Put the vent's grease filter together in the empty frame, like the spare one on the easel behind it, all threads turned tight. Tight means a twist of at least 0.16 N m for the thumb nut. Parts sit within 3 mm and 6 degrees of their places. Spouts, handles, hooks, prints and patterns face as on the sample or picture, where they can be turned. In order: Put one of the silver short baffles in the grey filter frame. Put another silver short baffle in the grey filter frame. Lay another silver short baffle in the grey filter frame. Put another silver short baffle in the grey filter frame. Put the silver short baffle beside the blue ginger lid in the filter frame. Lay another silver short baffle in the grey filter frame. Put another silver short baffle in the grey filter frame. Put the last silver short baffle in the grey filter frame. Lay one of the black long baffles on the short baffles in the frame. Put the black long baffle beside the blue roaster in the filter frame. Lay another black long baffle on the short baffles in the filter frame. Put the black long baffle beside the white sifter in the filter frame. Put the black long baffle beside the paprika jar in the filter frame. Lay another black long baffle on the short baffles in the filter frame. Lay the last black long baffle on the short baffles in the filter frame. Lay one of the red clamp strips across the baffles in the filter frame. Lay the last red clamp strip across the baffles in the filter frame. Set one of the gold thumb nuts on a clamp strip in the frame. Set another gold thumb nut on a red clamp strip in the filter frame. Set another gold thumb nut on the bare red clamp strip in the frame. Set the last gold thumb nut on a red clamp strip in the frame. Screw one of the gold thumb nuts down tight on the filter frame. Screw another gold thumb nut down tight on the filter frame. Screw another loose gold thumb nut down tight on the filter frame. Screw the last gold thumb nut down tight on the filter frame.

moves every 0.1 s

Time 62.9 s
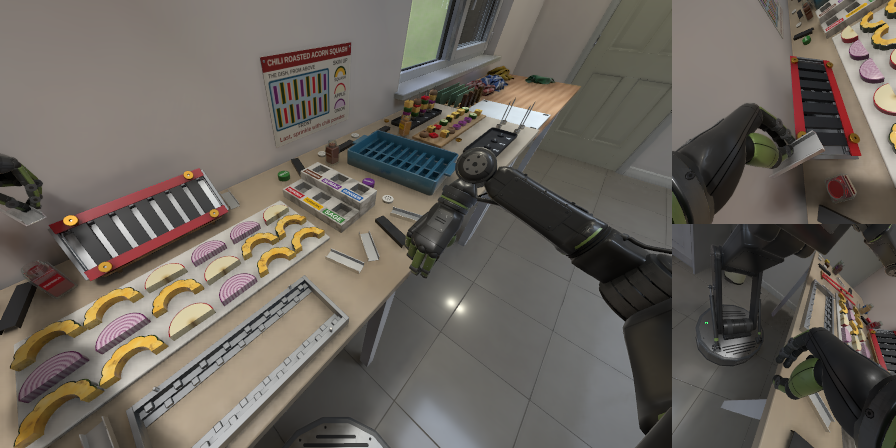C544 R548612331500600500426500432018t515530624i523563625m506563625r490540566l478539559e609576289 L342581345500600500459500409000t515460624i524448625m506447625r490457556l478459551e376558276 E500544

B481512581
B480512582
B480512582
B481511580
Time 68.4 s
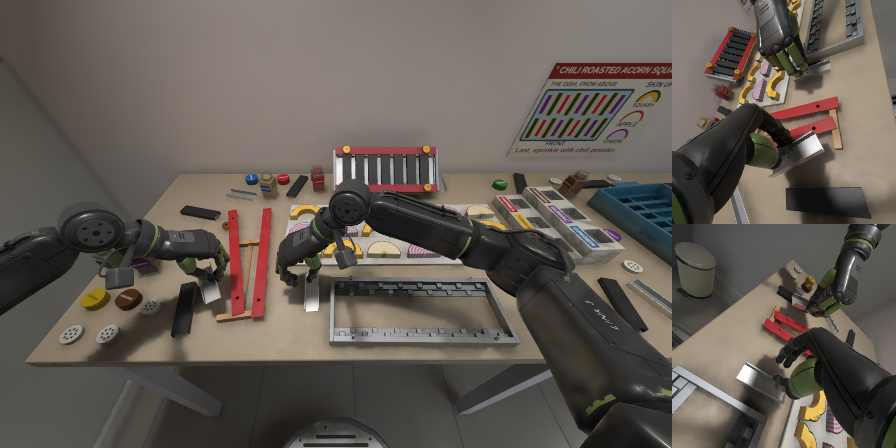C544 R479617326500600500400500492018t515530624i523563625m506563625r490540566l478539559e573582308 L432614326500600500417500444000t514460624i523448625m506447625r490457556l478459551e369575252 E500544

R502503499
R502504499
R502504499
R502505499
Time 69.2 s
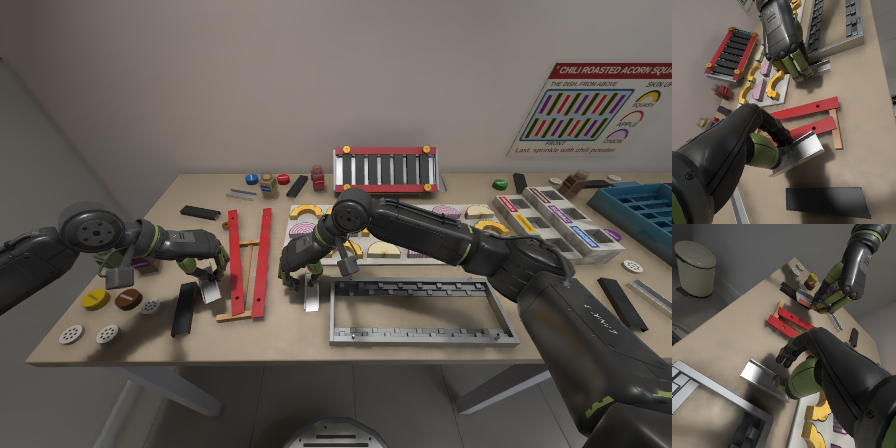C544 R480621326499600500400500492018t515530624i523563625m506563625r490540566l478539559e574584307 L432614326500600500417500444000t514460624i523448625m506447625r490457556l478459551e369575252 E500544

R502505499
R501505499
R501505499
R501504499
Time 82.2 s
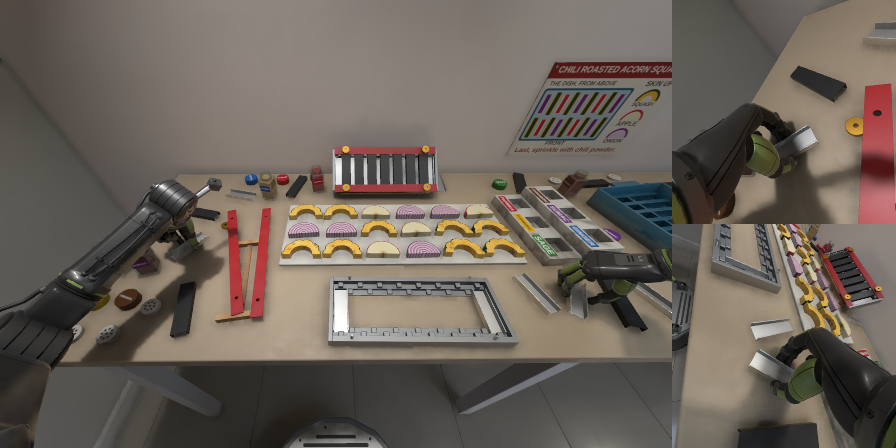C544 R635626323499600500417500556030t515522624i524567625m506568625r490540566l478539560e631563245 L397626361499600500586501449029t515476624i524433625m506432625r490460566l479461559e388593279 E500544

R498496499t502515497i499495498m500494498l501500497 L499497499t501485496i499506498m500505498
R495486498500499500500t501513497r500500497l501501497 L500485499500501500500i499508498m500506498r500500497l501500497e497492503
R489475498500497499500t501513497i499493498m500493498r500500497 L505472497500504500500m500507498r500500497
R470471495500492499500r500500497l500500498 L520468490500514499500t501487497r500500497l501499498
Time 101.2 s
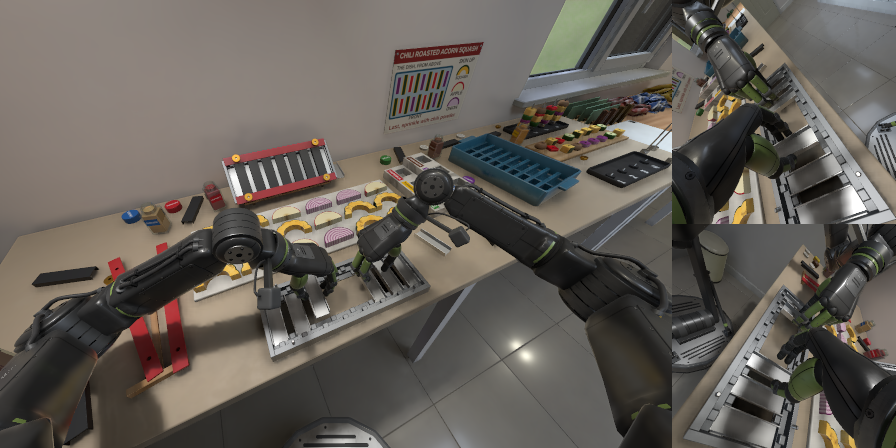C544 R523616331499600504406500465035t515522624i524571625m506572625r490542556l478542551e600582293 L487617317499600500409499459027t515475624i524434626m506433625r490457556l478458551e399598286 E500544

R549488498500524500500r500499505l500499504e541488466 L501507499
R543498498500521500500i500502500l501498504e533490468
R530504499500514500500r500500502l501498503e521496476 L500500499
R517506499500508500500l501499503e512498485
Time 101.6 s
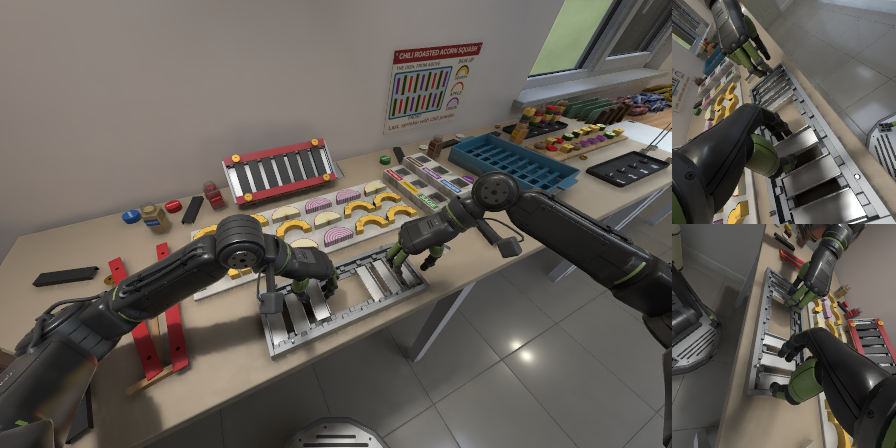C544 R540613331500600504400500495042t514518624i524575625m506575625r490541562l479539557e614579280 L487619318499600500409499459027t515475624i524434626m506433625r490457556l478458551e399599286 E500544

R507504500500504500500r500500502
Rr500500502
R499499499500500499500r500500502l500500501
Rr500500502l500500501 Lt502486497
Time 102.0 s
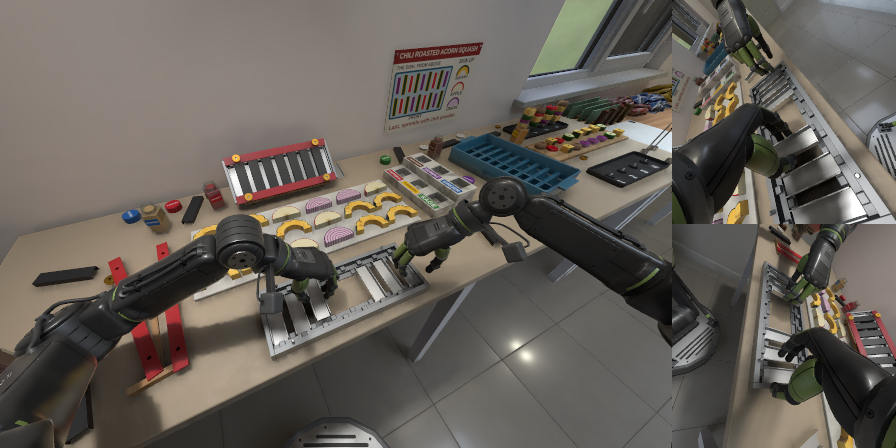C544 R543615331500600504400500498042t514518624i524575625m506575625r490540564l479539559e616578278 L487619318499600500409499459027t515475624i524434626m506433625r490457556l478458551e399599285 E500544

hold
R499499499500500500500
hold
L498499499
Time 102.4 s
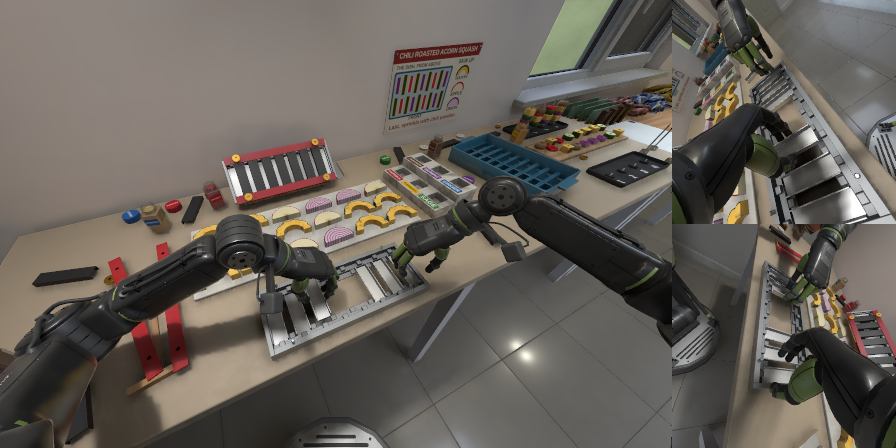C544 R543615331500600504400500498042t514518624i524575625m506575625r490540566l478539559e616578278 L487619318499600500409499459027t516475624i524434626m506433625r490457556l478458551e399599285 E500544

R498499499
hold
hold
hold
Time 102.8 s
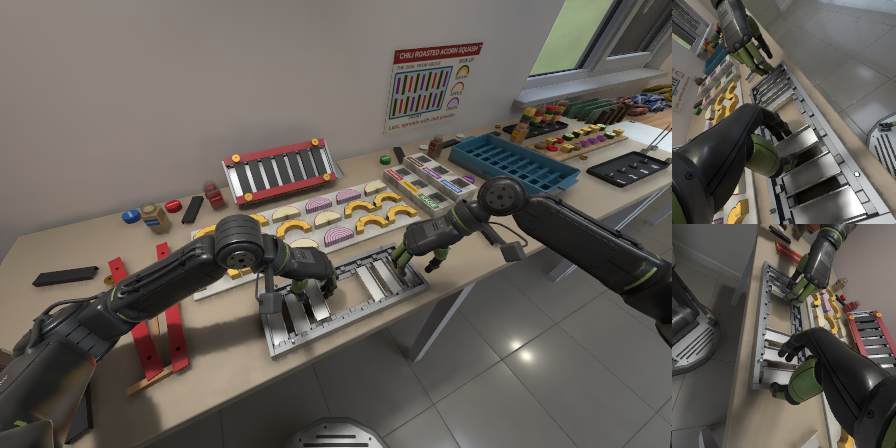C544 R542615331500600504400500498042t514518624i524575625m506575625r490540566l478539559e616578279 L487619318499600500409499459027t516475624i524434626m506433625r490457556l478458551e399599285 E500544

L499502499496500497500
L500504498493499495500
L499505499495499496500
L499506499
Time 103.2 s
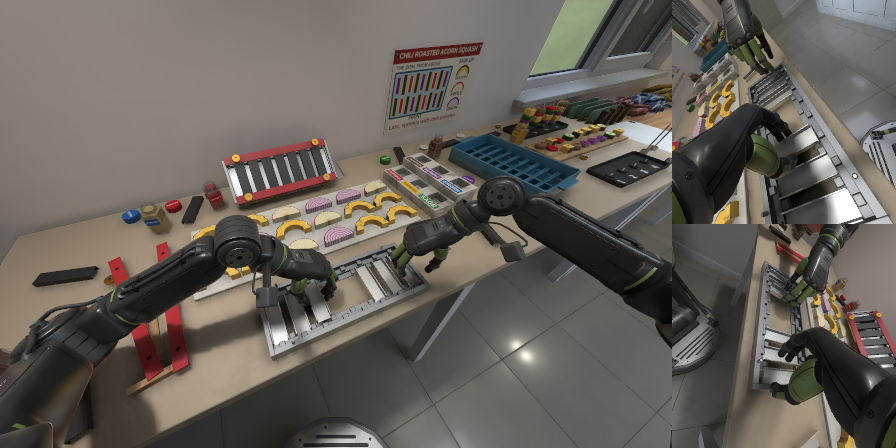C544 R542615331500600504400500498042t514518624i524575625m506575625r490540566l478539559e616578279 L487621317504600493409501458027t516475624i524434626m506433625r490457556l478458551e398600283 E500544

L500506498
L500505499
L499503501
L498502501501500500500
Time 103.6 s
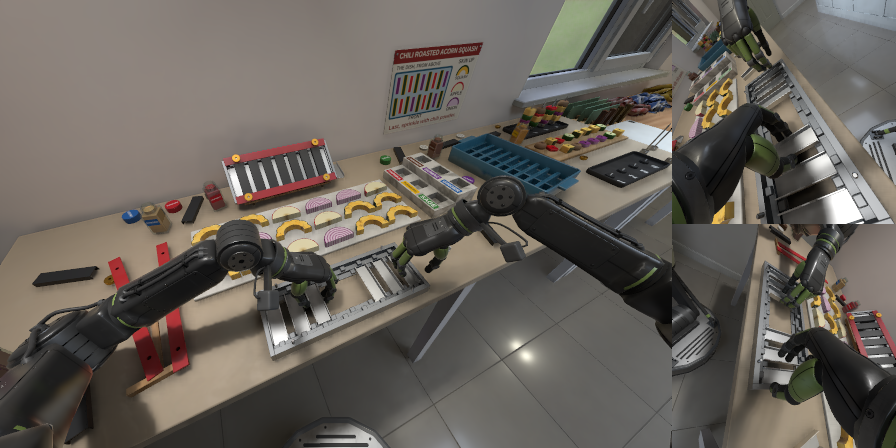C544 R542615331500600504400500498042t514518624i524575625m506575625r490540566l478539559e616578279 L487624318504600493409501458027t516475624i524434626m506433625r490457556l478458551e397601282 E500544

L499502499504500501500
L500503498506500503500
L500503497505500502500
L500502498503500501500
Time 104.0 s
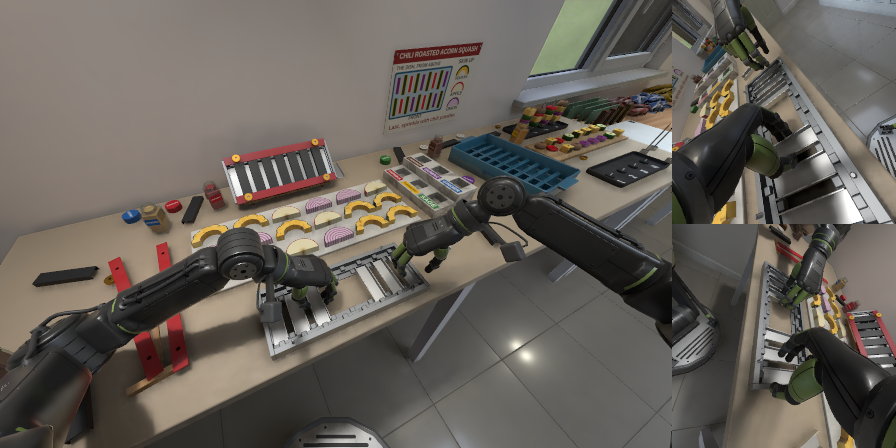C544 R542615331500600504400500498042t514518624i524575625m506575625r490540566l478539559e616578279 L487625317502600500409502458027t516475624i524433626m506433625r490457556l478458551e397602282 E500544

hold
hold
L501500499t501490498i499506498m500505498
Lt500497499i500502499m500502499
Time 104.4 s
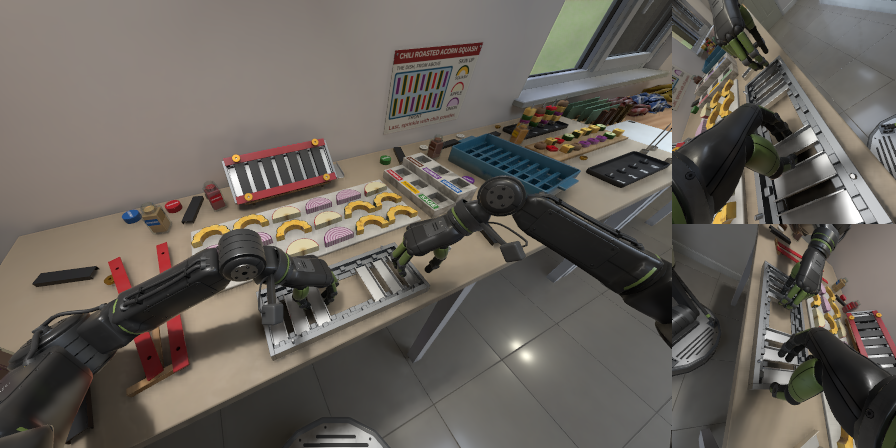C544 R542615331500600504400500498042t514518624i524575625m506575625r490540566l478539559e616578279 L487625317501600500409501458027t516476624i524434625m506433625r490457556l478458551e398602282 E500544

L501498499t500501500i500499500m500499500
L500495499t500503500i500496500m500496500
L500485499t500503500i500496500m500496500
L500476500t501500500i500499500m500499500
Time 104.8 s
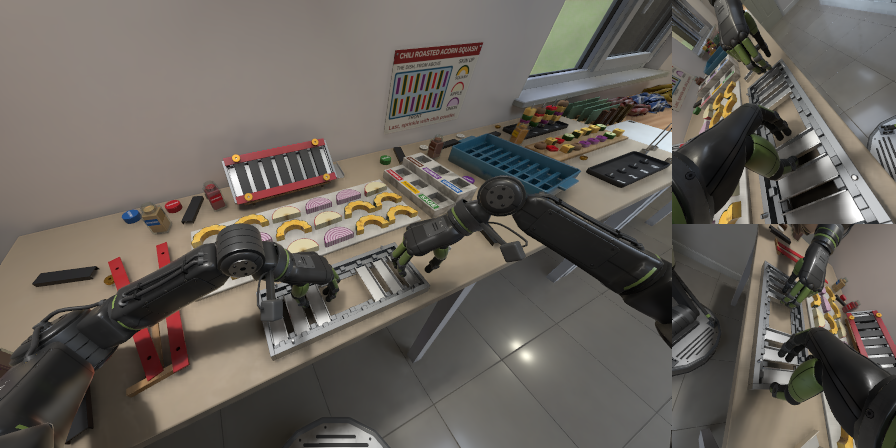C544 R542615331500600504400500498042t514518624i524575625m506575625r490540566l478539559e616578279 L488621317502600500409502458034t516479624i524430625m506429625r490457556l478458551e398601283 E500544

L499476499t500508500i500490500m500491500r500502504l500501503
L498481499t499518500i500480500m500481500
L498489499t499515500i499483500r500502507l501502506
Lr500500504l501501503
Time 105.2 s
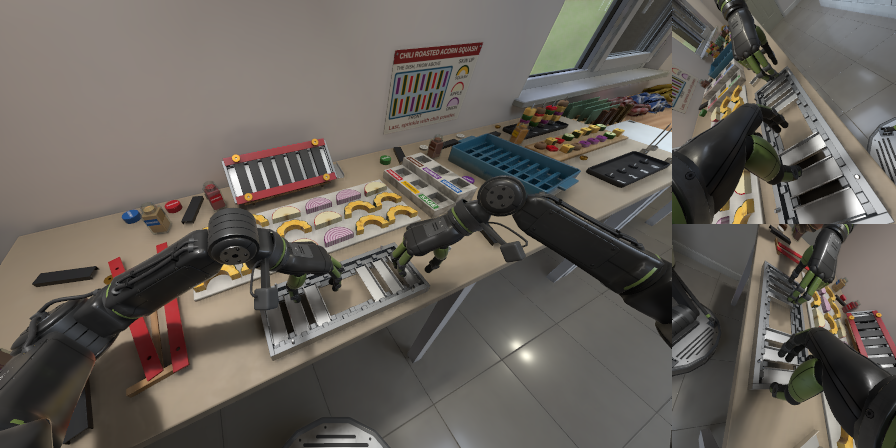C544 R542615331500600504400500498042t514518624i524575625m506575625r490540566l478539559e616578279 L487615317501600500409502458067t515494624i524412626m506412625r490459562l478460556e398597286 E500544

Lr500500504
Lt500501500l500500502
Lr500500502
Lr500500502 B502499495
Ll500500502 B507497485
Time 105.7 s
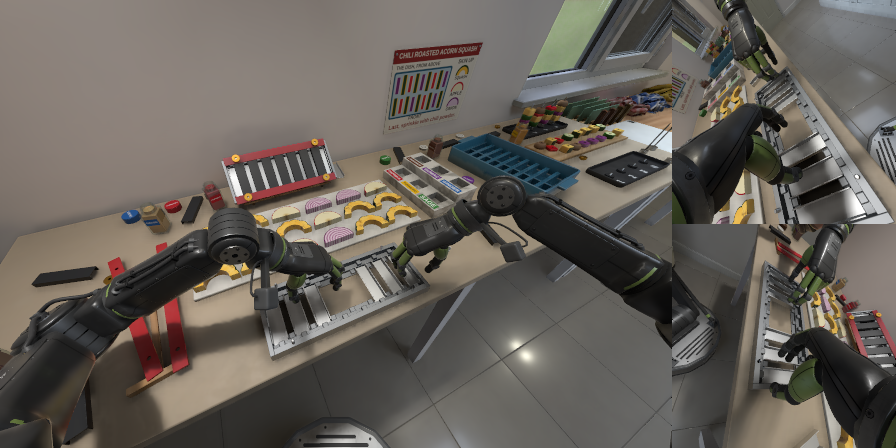C544 R542615331500600504400500498042t514518624i524575625m506575625r490540566l478539559e616578279 L487615317501600501409502458070t515496624i523411626m506411625r490459565l478461558e399597286 E500544

Lr500501501 B512494474
B516491465
B519489456
Ll501500500 B523487447
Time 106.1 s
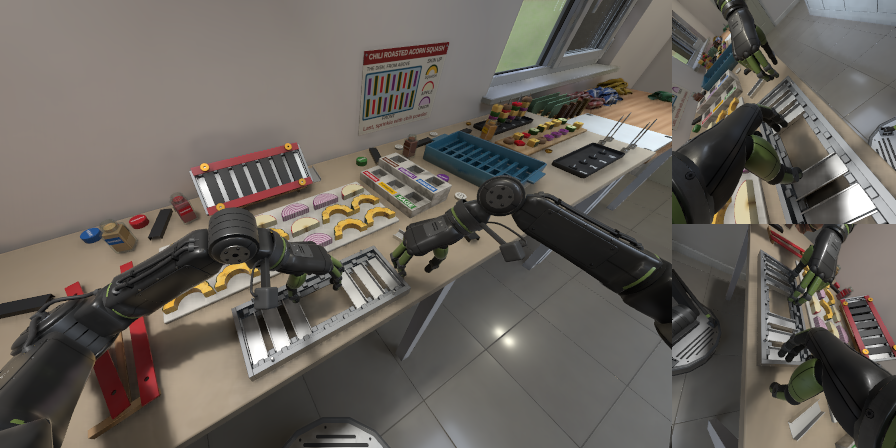C544 R542615332500600504400500498042t514518624i524575625m506575625r490540566l478539559e616578279 L487615318502600500409502458070t515496624i523411626m506411625r490460566l478461560e399597286 E500544

B526485439
B529483434
B531481429
B533480425
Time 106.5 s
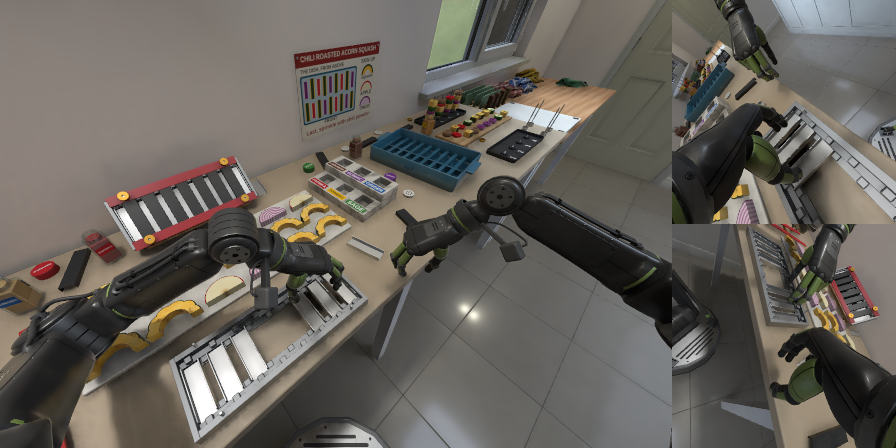C544 R543615332500600504400500498042t514518624i524575625m506575625r490540566l478539559e616578279 L487615317502600500409502458070t515496624i523411626m506411625r490460566l479461559e399597286 E500544

B533480423
B533480422
B533480423
L500498498 B532480425
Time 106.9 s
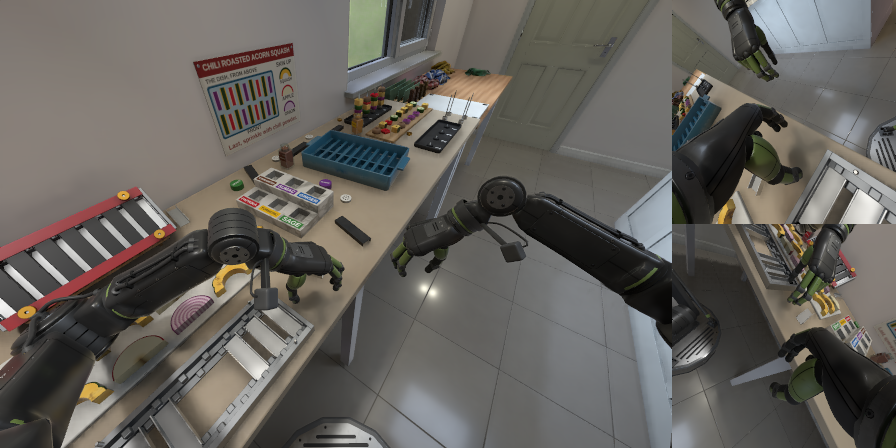C544 R542615331500600504400500498042t514518624i524575625m506575625r490540566l478539559e616578278 L487615317501600500409501458070t515496624i523411626m506411625r490460566l479461559e398597286 E500544

B531481427
B529483432
B527484438
B523486446
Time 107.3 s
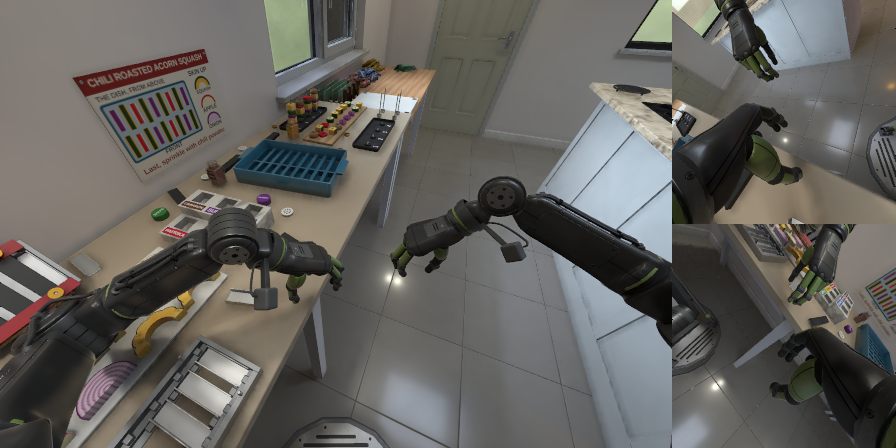C544 R542615331500600504400500498042t514518624i524575625m506575625r490540566l478539559e616578278 L487615317501600500409501458070t515496624i523411626m506411625r490460566l479461559e398597285 E500544

B520489453
B516491463
B512493473
B508496482
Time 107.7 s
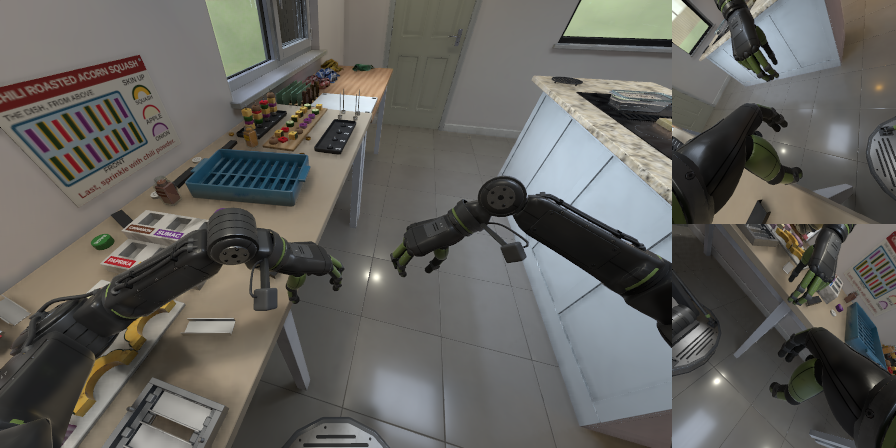C544 R542615331500600504400500498042t514518624i524575625m506575625r490540566l478539559e615578278 L487615317501600500409501458070t515496624i523411626m506411625r490460566l479461559e398597285 E500544

hold
hold
hold
hold
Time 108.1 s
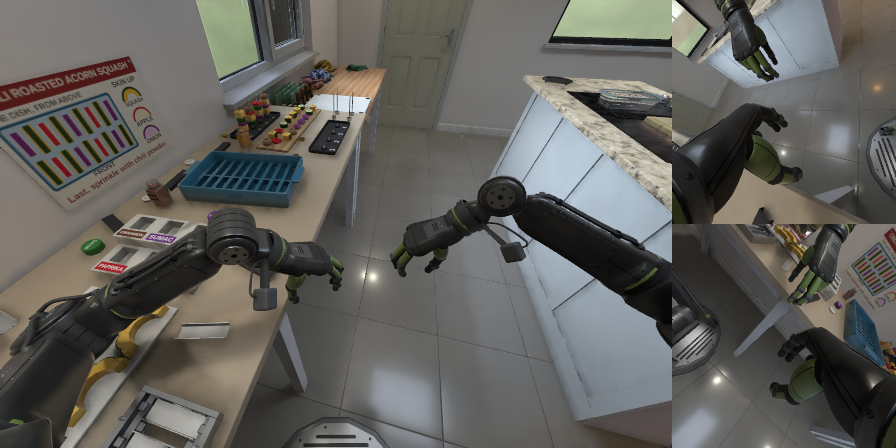C544 R542614331500600504400500498042t514518624i524575625m506575625r490540566l478539559e616578279 L487614317501600500409501458070t515496624i523411626m506411625r490460566l479461559e398597286 E500544

hold
hold
hold
hold
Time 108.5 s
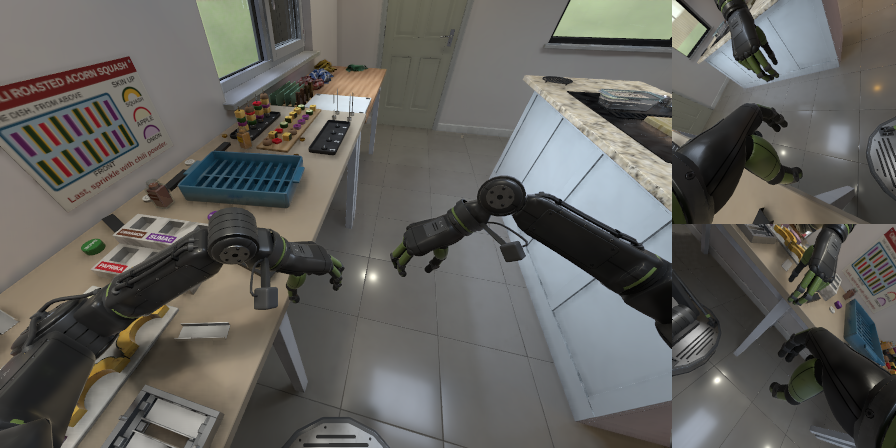C544 R542615331500600504400500498042t514518624i524575625m506575625r490540566l478539559e615578278 L487615317501600500409501458070t515496624i523411626m506411625r490460566l479461559e398597286 E500544

hold
L487492499500498500500
L473486500500496500500
L454485501500494500500
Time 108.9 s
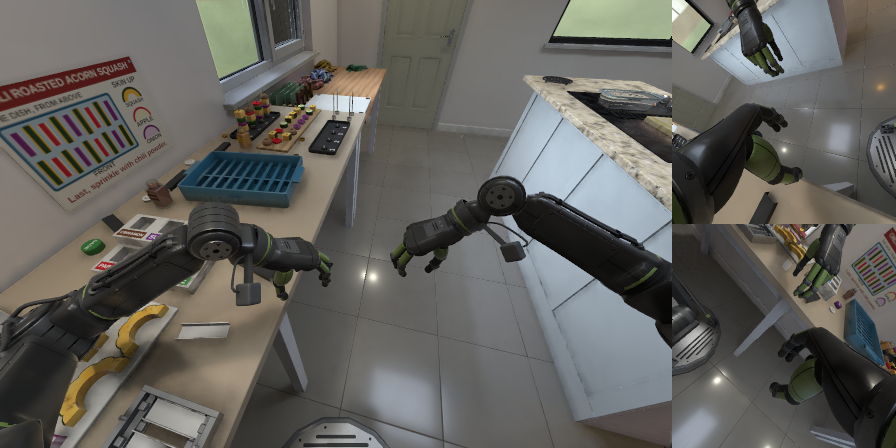C544 R542615331500600504400500498042t514518624i524575625m506575625r490540566l478539559e615578278 L479611317501600500411501455070t515496624i523411626m506411625r490460566l479461559e394595284 E500544

L440488501500493500500
L433490500500491500500
L433493500500491500500
L433495501500491500500
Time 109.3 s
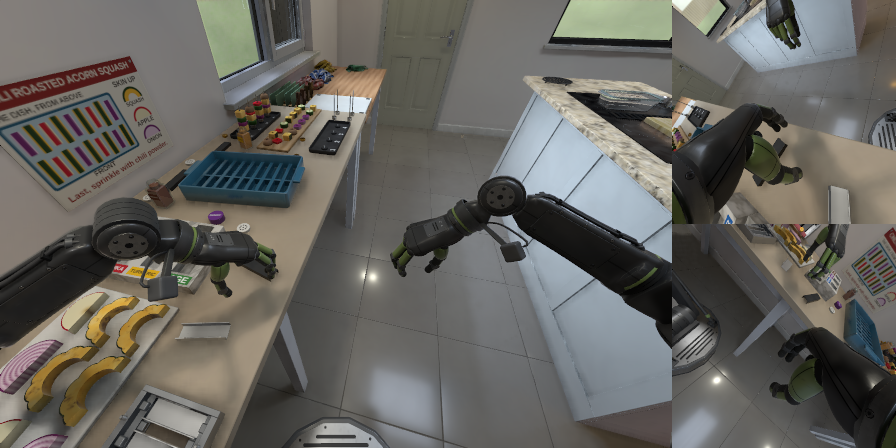C544 R542615331500600504400500498042t514518624i524575625m506575625r490540566l478539559e616578279 L451607318502600501417502444070t515496624i523411626m506411625r490460566l479461559e375584264 E500544

L432496501500491501500
L432497501500491501500
L432498501500491501500
L433499501500491501500
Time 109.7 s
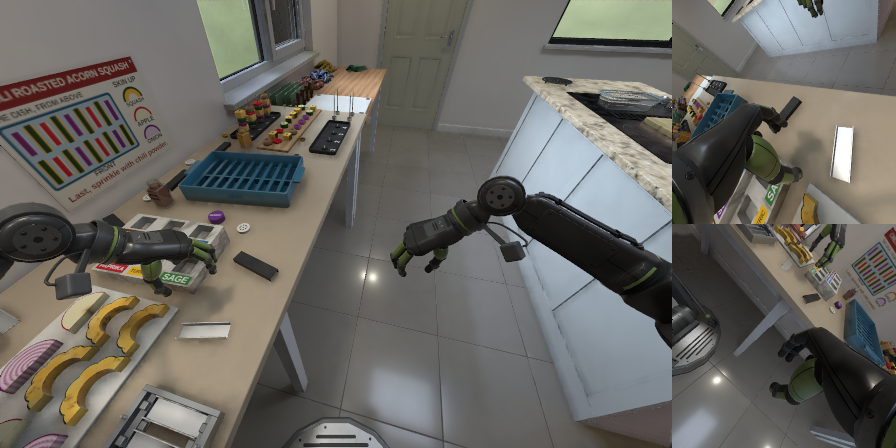C544 R542615332500600504400500498042t514518624i524575625m506575625r490540566l478539559e616578279 L421607319501600501426501433070t515496624i523411626m506411625r490460566l479461559e364560241 E500544

L432499501500491501500
L432499500500491501500e504464479
L433499500500491501500e503482484
L433499500500491501500
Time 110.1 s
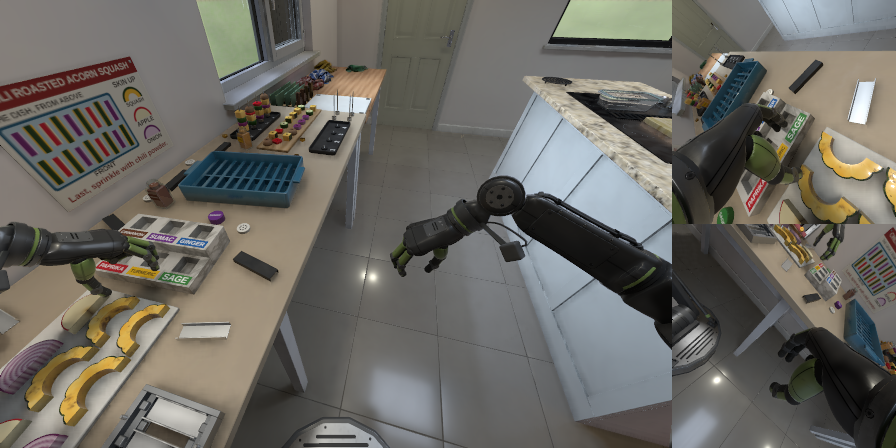C544 R542615332500600504400500498042t514518624i524575625m506575625r490540566l478539559e616578279 L391607320501600501436501423070t515496624i523411626m506411625r490460566l479461559e365544230 E500544

L433500499499491500500
L434500499499491500500
L434501500500491501500
L435503500500491502500
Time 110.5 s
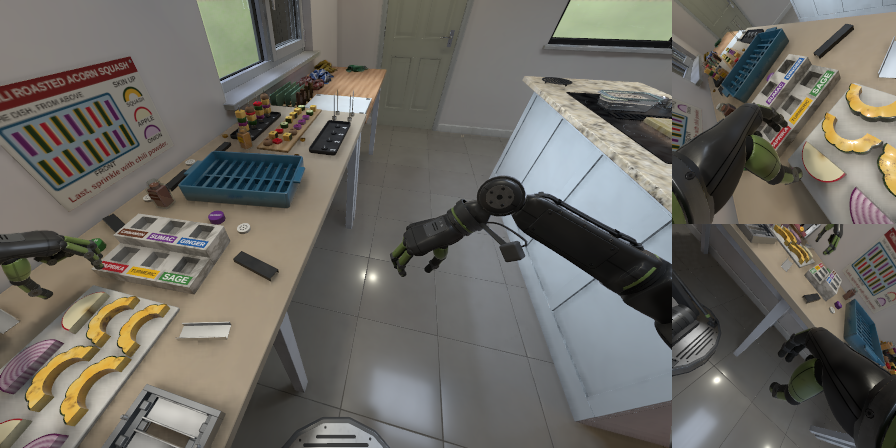C544 R542615332500600504400500498042t514518624i524575625m506575625r490540566l478539559e616578279 L361608320501600501447501415070t515496624i523411626m506411625r490460566l479461559e365545230 E500544

L435504500500491501500
L436505500500491501500
L437507500499492501500
L446510500499493501500
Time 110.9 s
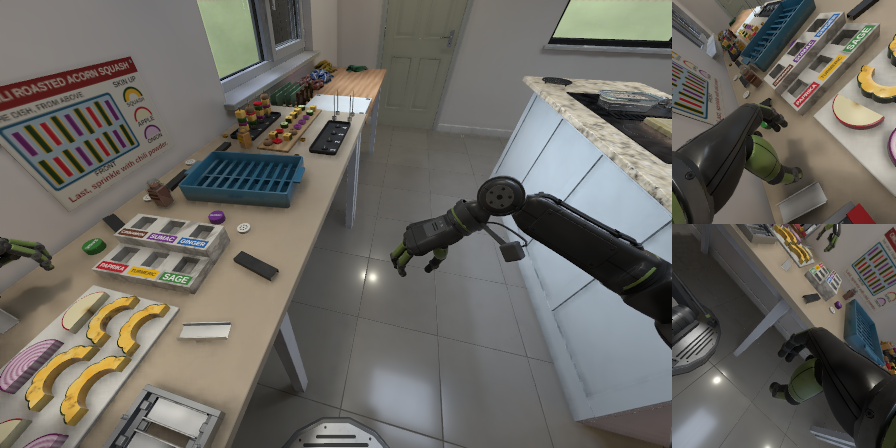C544 R542615332500600504400500498042t514518624i524575625m506575625r490540566l478539559e616578279 L333611320501600501458501409070t515496624i523411626m506411625r490460566l479461559e365557239 E500544

L459513500499494501500
L477513499499496501500
L491512499
L497507499
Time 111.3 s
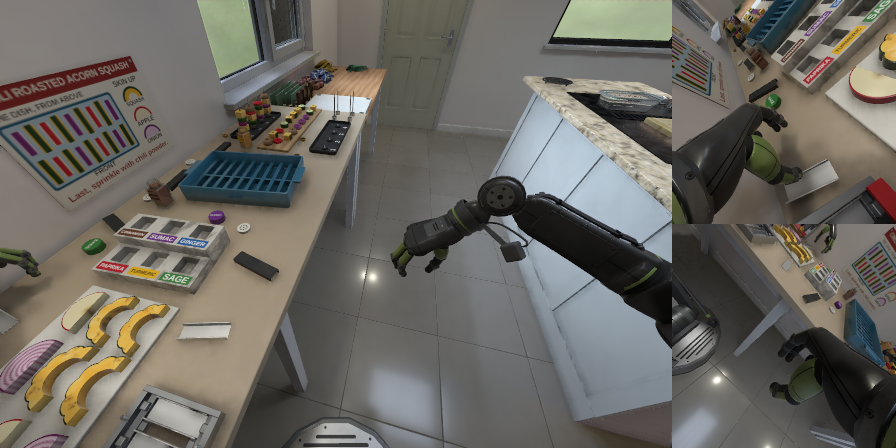C544 R543615331500600504400500498042t514518624i524575625m506575625r490540566l478539559e616578279 L323617320501600500463500407070t515496624i523411626m506411625r490460566l479461559e367567249 E500544

hold
hold
hold
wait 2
L503498499
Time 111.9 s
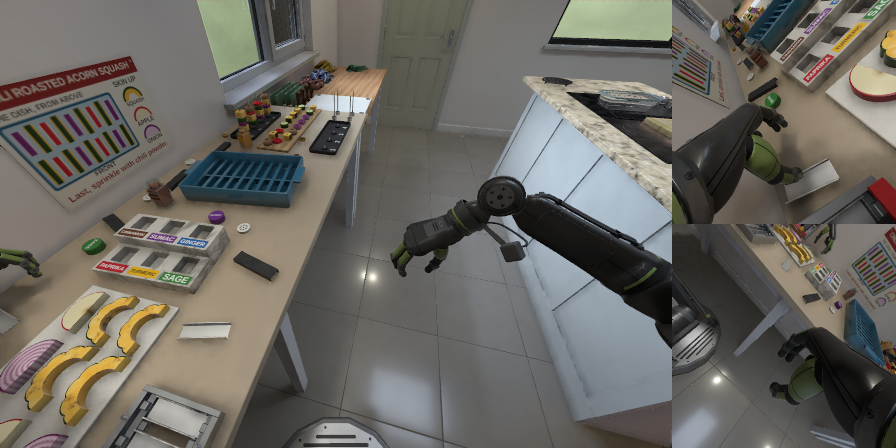C544 R543615332500600504400500498042t514518624i524575625m506575625r490540566l478539559e616578279 L323617320500600500463500407070t515496624i523411626m506411625r490460566l479461559e367567250 E500544

hold
hold
hold
L497504496500498500500
